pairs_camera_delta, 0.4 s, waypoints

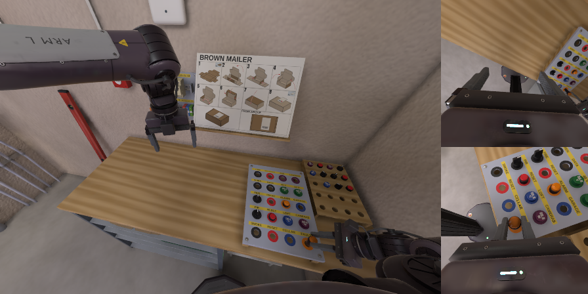R 342 337 533, -57 35 74, 45 -62 64, 27. L -148 -6 488, 0 72 69, 98 -12 13, 110. Base. Camera 733, 0 -72 -69

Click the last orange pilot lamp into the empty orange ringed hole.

R: position x=+1 y=+4 z=+4 rotation rx=+0.0 ry=+0.1 rz=+0.0 grip=-27 | L: position x=+0 y=+0 z=+0 rotation rx=+0.1 ry=+0.0 rz=+0.0 | base forward=+0 left=+0 turn_left=+0.0
